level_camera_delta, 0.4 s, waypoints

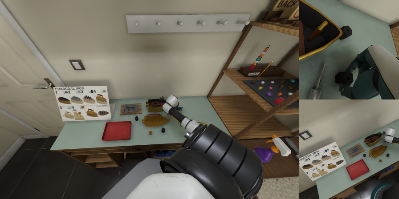R 232 732 551, 7 98 -19, 62 11 77, 15, tips 15 26 124, 15 66 125, 7 45 63, -10 43 56, -22 42 51. Base. Camera 761, 0 72 70, 100 0 0

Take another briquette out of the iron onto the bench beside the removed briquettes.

R500500500500500500503t500498500i500504500m500498507r500497505l500498504 B500500500
